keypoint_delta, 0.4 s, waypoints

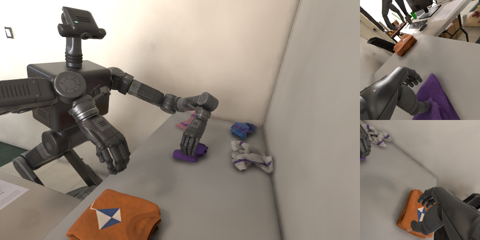R -160 341 454, 0 100 0, 93 0 -38, 50, tips 15 14 124, 21 79 125, 4 79 125, -12 79 122, -28 81 110. L 79 452 739, 0 100 0, 53 0 85, 53, tips 15 -13 125, 21 -81 125, 4 -81 126, -13 -81 122, -27 -84 110. Base. Camera 1304, 4 40 92, 100 -9 0

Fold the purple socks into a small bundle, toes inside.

R500500500504500499496500502t500499500m500500500r500499500l500500500 L490501488495500499506500503t500499500i500501500m500502500r500501500l500502500 B500500500
